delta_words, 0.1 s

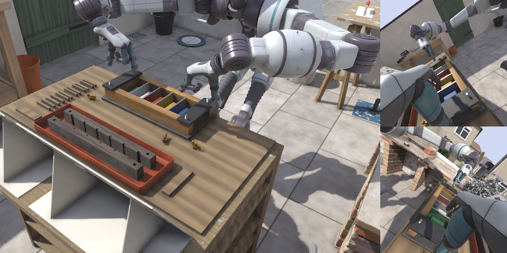R -244 616 1212, 6 100 -5, 81 -8 -58, 85, tips 21 -14 152, 22 129 153, 8 54 93. L 55 613 999, -6 100 6, 82 8 -57, 85, tips 21 14 152, 22 -129 153, 8 -54 93. Base. Camera 1571, 3 60 80, 100 -4 0

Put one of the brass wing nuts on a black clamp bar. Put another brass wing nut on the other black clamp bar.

R left 12 near 5 cw 8 close 12t500509502i499489502m500500500 L left 7 near 7 ccw 2 close 11t500491501i500504501m500500500
